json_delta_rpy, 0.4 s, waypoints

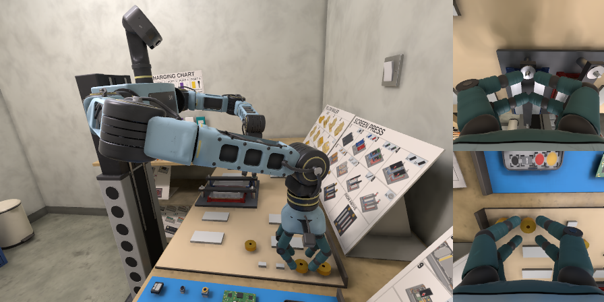R 554 -338 43, 0 0 -100, -100 0 0, 22, tips 19 -19 131, 19 19 131, -19 19 131, -19 -19 131. L 408 45 55, -14 0 -99, 0 -100 0, 12, tips 19 14 109, 19 -14 109, -19 -6 109, -19 7 109. Base. Camera 494 -720 410, -21 93 -29, 98 19 -9

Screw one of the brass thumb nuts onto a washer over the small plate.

{"right": {"position": {"x": 1.0, "y": 0.0, "z": -18.1}, "rotation": {"roll": -0.2, "pitch": 0.2, "yaw": -0.9}, "thumb": {"thumb_x": 0.0, "thumb_y": -0.4, "thumb_z": 0.2}, "index": {"index_x": 0.0, "index_y": 0.5, "index_z": -0.7}, "middle": {"middle_x": 0.0, "middle_y": -0.1, "middle_z": 0.1}, "ring": {"ring_x": 0.0, "ring_y": -0.2, "ring_z": -0.7}}, "left": {"position": {"x": 4.2, "y": 27.1, "z": 19.3}, "rotation": {"roll": -0.2, "pitch": 0.0, "yaw": -0.1}, "grip": 0.20, "thumb": {"thumb_x": 0.0, "thumb_y": 6.0, "thumb_z": 1.0}, "index": {"index_x": 0.0, "index_y": -5.1, "index_z": -0.2}, "middle": {"middle_x": 0.0, "middle_y": -12.0, "middle_z": 0.0}, "ring": {"ring_x": 0.0, "ring_y": 11.0, "ring_z": 0.0}}, "base": {"forward": -0.3, "left": -0.2, "turn_left": 0.0}}
